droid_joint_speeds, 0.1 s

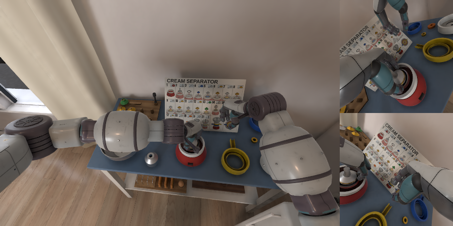R joints 12 48 11 111 52 -73 0, 586 -497 187, 0 0 -100, 99 16 -1, 26, tips 21 35 153, 34 82 154, 9 81 154. L joints 79 4 -96 95 31 -65 63, 548 -322 114, 2 0 -100, -77 64 -2, 60, tips 22 -18 153, 34 -98 155, 9 -98 155. Torso joints 541. Base. Camera 147 -222 810, 65 -1 -76, -8 -99 -6

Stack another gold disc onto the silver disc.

[0.00, 0.00, 0.00, 0.00, 0.00, 0.00, 0.00, 0.78, 0.000, 0.000, 0.000, 0.000, 0.000, 0.000, 0.000, 0.000, 0.000, 0.05, 0.01, 0.06, 0.07, 0.06, -0.08, -0.02, 0.50, 0.000, 0.000, 0.000, 0.000, 0.000, 0.000, 0.000, 0.000, 0.000, 0.000, 0.000, 0.000, 0.00]
